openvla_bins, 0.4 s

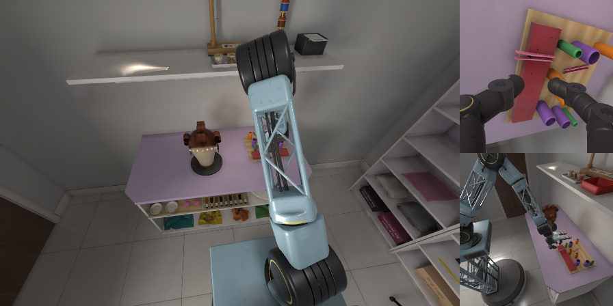R 226 -24 1088, -5 29 96, -32 -91 26, 28, tips 0 -27 176, 30 125 157, 0 24 178, -30 125 157. Base. Camera 938, 0 -67 -74

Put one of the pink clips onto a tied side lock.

130 135 126 148 142 204 46 128 128 128 128 128 128 128 128 128 128 128 128 128 128 128
